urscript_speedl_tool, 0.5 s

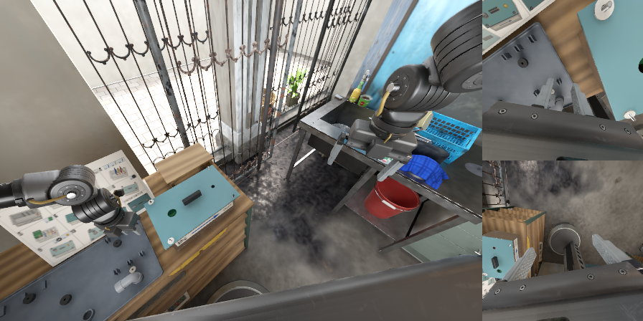R 300 336 278, 0 100 0, 89 0 -45, 110. L -398 629 215, 0 100 0, 100 0 -3, 35. Base. Camera 768, 0 74 67, 100 0 0

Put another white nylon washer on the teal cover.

speedl(in_tool([0.000, 0.000, 0.000, 0.00, 0.00, 0.00]), a=5) # right
rq_move(0) # right
speedl(in_tool([-0.136, -0.035, 0.091, 0.01, 0.02, -1.00]), a=5) # left
rq_move(174) # left
set_base([0.000, 0.000, 0.000])
